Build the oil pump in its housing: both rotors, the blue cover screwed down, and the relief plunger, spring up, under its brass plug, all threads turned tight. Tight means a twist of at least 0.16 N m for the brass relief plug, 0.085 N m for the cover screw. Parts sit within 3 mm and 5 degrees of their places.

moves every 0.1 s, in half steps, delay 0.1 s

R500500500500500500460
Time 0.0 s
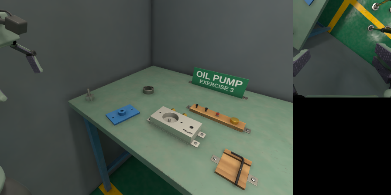C532 R424539328508599507493507400120e369513256

R512500512502498500460
R534500533506496499460
R555500554510496496460
R567500568512494496466
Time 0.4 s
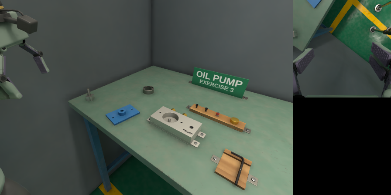C532 R430539334509599511496511401101e371510262

R575500575514492496500e517488582
R577500577515492496500e518500590
R579500579515492494500e524498587
R579500579515492494500e529508593
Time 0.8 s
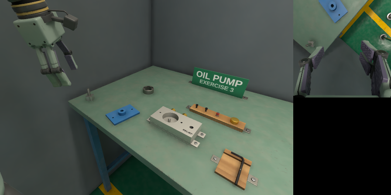C532 R447539351511597521502520402075e375508281

R579500579515492496500e533512594
R581502580515492494500e537522597
R581500578517492493500e544512586
R581502580517492493500e549506577
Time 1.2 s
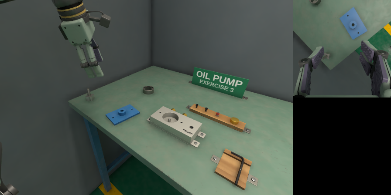C532 R464540368513594531509530405075e384510301

R579500579515492494500e551518579
R579502581515494494500e556518576
R579508581515494494500e557508564
R579514579517492493500
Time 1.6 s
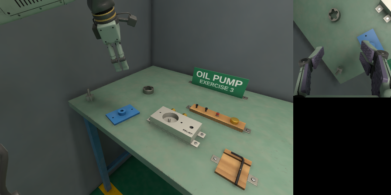C532 R481540385515590541515539409075e396512317

R574526573517492491500
R570542572515494492500
R560562561515494492500
R550580551515492494500
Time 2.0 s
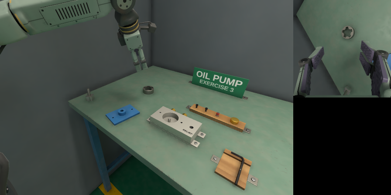C532 R497551401517583552523548416075e407515327

R534584533513494494500
R519578519511496494500
R509566509509498495500
R504546501507498495500
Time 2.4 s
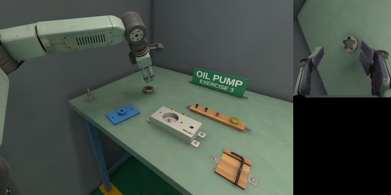C532 R501566405518579558527553420075e408523331

R500528500
R498518500
R500510500
hold
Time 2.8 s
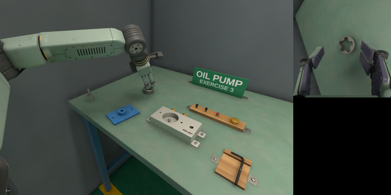C532 R501570405519578560528554421075e407526331

hold
R500500502
R500506510488500504500
R501512518477498508500
R501518522471498509500
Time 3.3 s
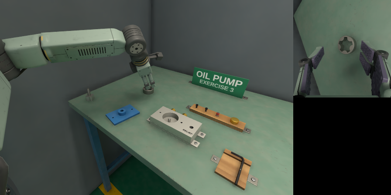C532 R501571407518581555528550418075e411525333

R501520522467500511500
R501522522467500511500
R503522520467500509500
R503524518467500511500
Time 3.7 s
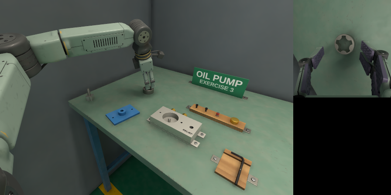C532 R501575411511593534525531408075e423526339

R502526516467500511500
R502526512469500511500
R502526510471500511500
R501526506477500508500
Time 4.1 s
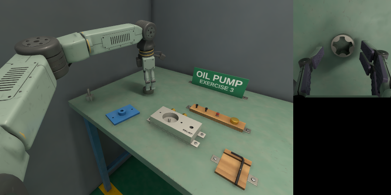C532 R502581414503599510523509403075e440529344

R501522504486500504500
R498516502494500503500
R500510500
R500506500
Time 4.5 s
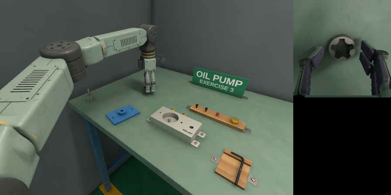C532 R502585415500600500522500403075e445532345

hold
hold
hold
R500500500500500500472
hold
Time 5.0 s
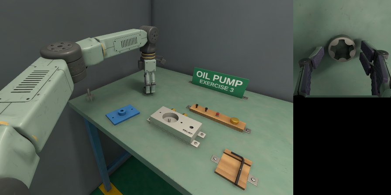C532 R502586415500600500523500403075e445532345

hold
hold
hold
hold
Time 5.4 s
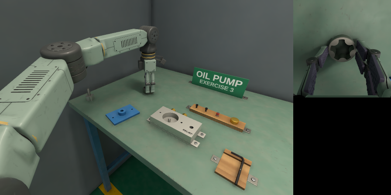C532 R502586415500600500523500403057e445532345

hold
hold
hold
hold
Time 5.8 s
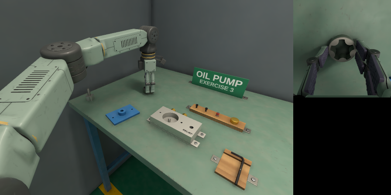C532 R502586415500600500523500403057e445532345

R502472498
R504444489
R511424464500498500500
R518426436
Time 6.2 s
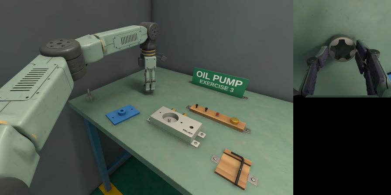C532 R502578413500600500523500403056e444527344

R525444415
R529466402
R531484398
R532494394
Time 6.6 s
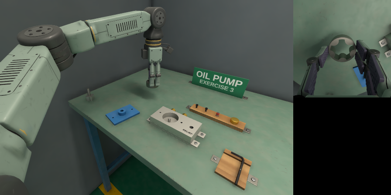C532 R508568395500600501523501403056e435521341

R534498391
R532498394
R532498396
R533500398e498498498
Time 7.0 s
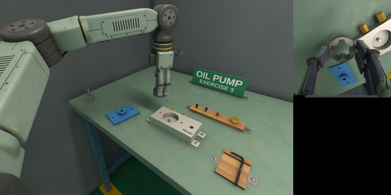C532 R515568372500600501523501403056e431518339

R528502409
R523504426
R516510447498498498500
R510514470
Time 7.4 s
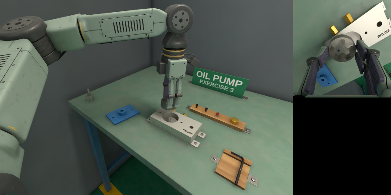C532 R521568354500600501523501403056e432517339

R504516487
R501510496
hold
R500500500
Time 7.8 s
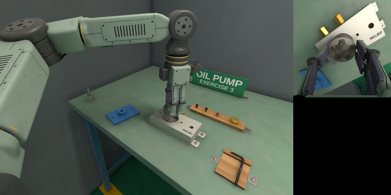C532 R521571351500600500524500403056e432519340

hold
hold
R498508498500502502500
R498514498
R498514498
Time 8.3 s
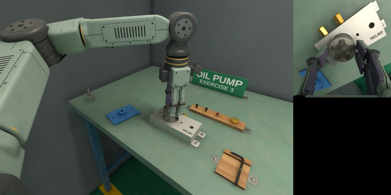C532 R521573351500600500523500403056e432519340

R498512500500502500500
R500510500500512500500
R500510500500522500500
R500508500500528500500
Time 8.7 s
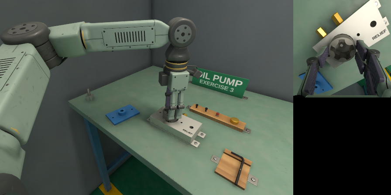C532 R521576351499600500515500401056e432521340

R500506500500532500500
R500506500500534500500
R500506500500532500500
R500504500500520500500
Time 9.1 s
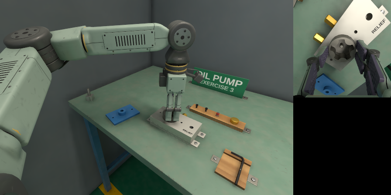C532 R521577351500600500491500400056e432523341

hold
hold
R500506500
R500512500
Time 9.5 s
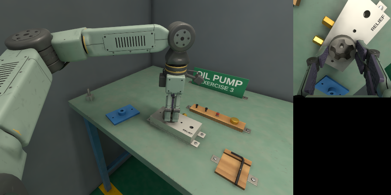C532 R521579351500600500488500401056e432524341

R500512500
R500508500
hold
hold
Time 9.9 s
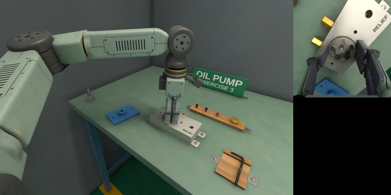C532 R521580351500600500488500401056e431525341

hold
R500500500500500500510
R500500500500500500505
hold
hold
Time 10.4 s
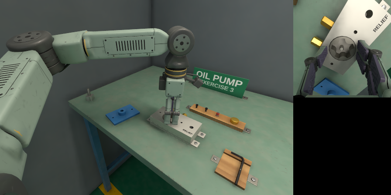C532 R521580351500600500488500401062e431525341

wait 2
R496472503504496499500
R487444506508488501464
R462428514514482502500
R437432524518478501500
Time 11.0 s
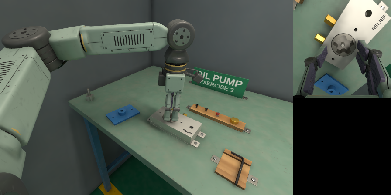C532 R517571353499600506495506400056e428519339

R416448535518476499500
R403468541518476499500
R399486542520476499500
R397496542520474499500
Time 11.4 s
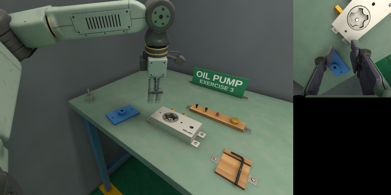C532 R500563360498598518511519402027e411513329

R397500542520474499500e421506450
R398502544520476497500e425514449
R398502544520478497500e427516445
R399500542519478495500
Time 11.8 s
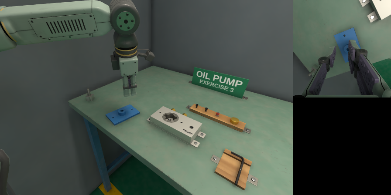C532 R478563369495594532529532410026e394516317

R397500542521476495500
R397500542521476493500
R397502542521478493500
R401502542521480493500
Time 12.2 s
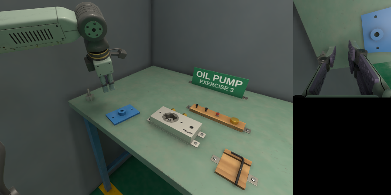C532 R453563379493588547547544424026e381521303

R411502538519482493500
R426500532515484494500
R449500522511490494500
R466502515508492497500
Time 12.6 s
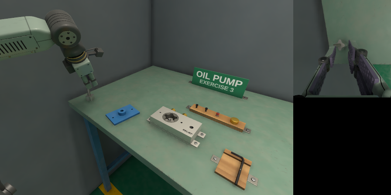C532 R438563386491583555557550435026e374526293

R481502509504496499500
R489500506502498500500
R494498501502498500500
hold
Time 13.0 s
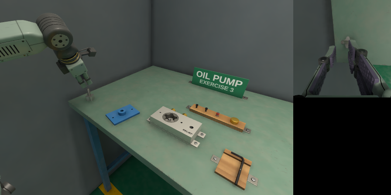C532 R434563387491581557560551438026e373527292

R500500500
hold
R500502502498500500500
R498506510488500498500
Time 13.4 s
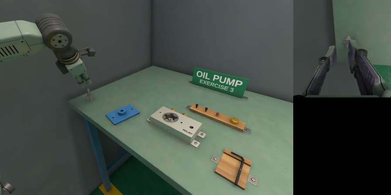C532 R434563387491581558560551438026e373527292

R495512521477500495500
R494518527469500495500
R496520529467500495500
R496524527467500495500
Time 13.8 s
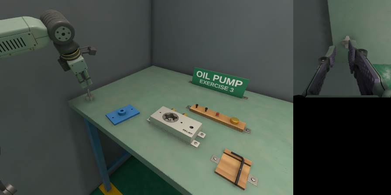C532 R433566392493591542561537430026e378526302

R495526523467500495500
R495530517465500495500
R498530514465500495500
R500532510467500495500
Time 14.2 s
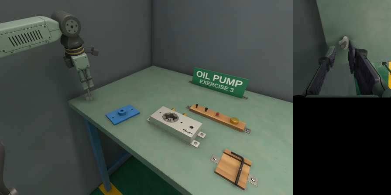C532 R432572397498599517562515423026e386527313

R499532506473500496500
R498532502484500499500
R500528500
R500520498
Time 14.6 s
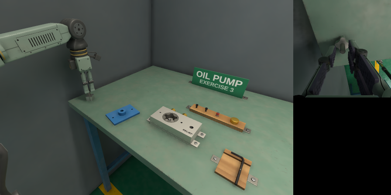C532 R432579398500600500562500422026e390530318

R500512500
hold
R500502500
hold
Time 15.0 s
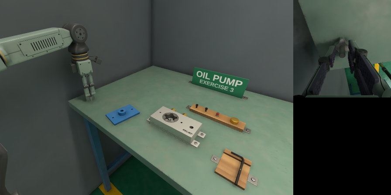C532 R432581398500600500562500422026e390531318

hold
R500500500500500500474
hold
hold
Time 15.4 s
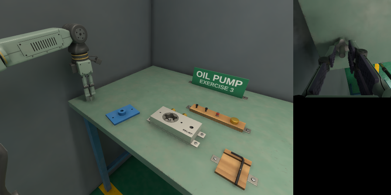C532 R432582398500600500562500422022e390531318

hold
hold
hold
hold
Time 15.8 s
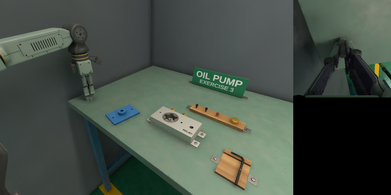C532 R432582398500600500562500422010e390531318

hold
hold
hold
R504472499
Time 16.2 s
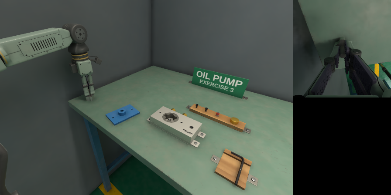C532 R432581398500600500562500422009e390531318

R511446494500498500500
R535432480500496500500
R562438468500496500500
R583454459500496500500e515480508
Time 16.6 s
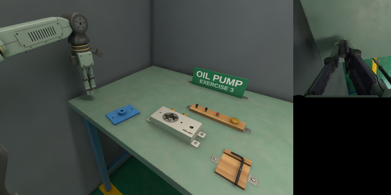C532 R441568393500600501564501424009e392525318

R592474453500494500500
R594492451498494500500
R593498449498494498500
R595498449500494498500
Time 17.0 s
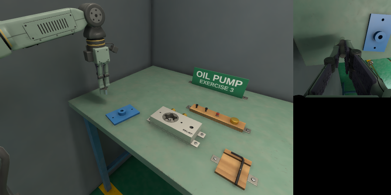C532 R459566383500600500567500426009e396522321

R592498451
R596500451500496500500
R596500451498494500500
R594498451498494498500
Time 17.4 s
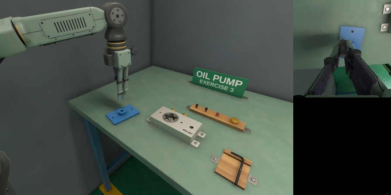C532 R479566373499600500570501429009e404519326

R594498451500494498500
R592500451500494498500
R596500451500494500500
R594498451500494500500
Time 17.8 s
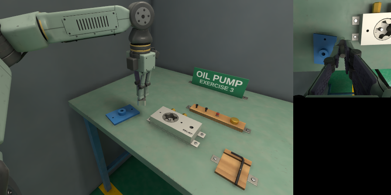C532 R500566362499600500573500432009e415516332

R592498451
R578502457500496498500
R564506468500496498500
R541512479
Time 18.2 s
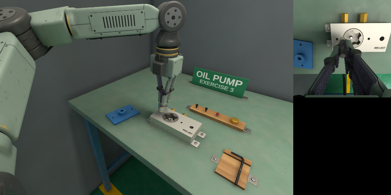C532 R517567353500600500575500434009e429513337

R522518488500498500500
R509518495
R502512500
hold
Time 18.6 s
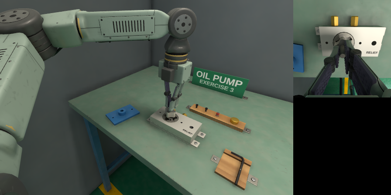C532 R520571352500600500576500435009e431514338

hold
hold
R500506498
R500512498500502500500
R500512500
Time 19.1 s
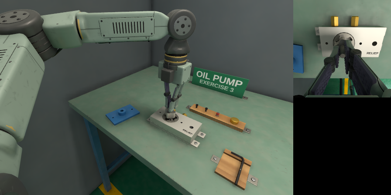C532 R520572352500600500576500435009e431515338

R500508500
hold
hold
hold
